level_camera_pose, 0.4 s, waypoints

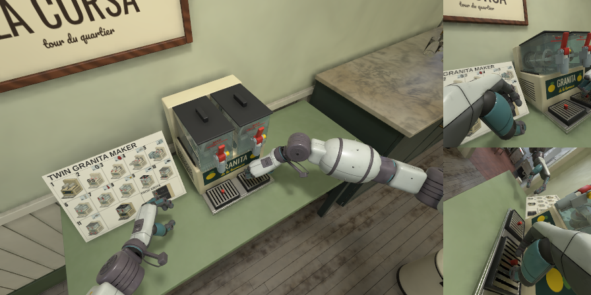R 124 813 547, -16 92 36, -95 -4 -32, 15, tips 22 33 153, 23 83 155, 9 54 89. L -202 731 327, 33 81 47, 31 38 -87, 36, tips 22 -29 154, 34 -86 154, 9 -86 155. Base. Camera 869, -2 75 66, 100 2 0
R531703387484592536405496468015t500500500i500500500m500500500 L450683332533581547531538413036t500500500i500500500m500500500 B500500500

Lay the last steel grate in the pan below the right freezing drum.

R531702386484592536405496468015t500501500m500500504 L450683332533581547531538413038t500501500i500498500m500498500
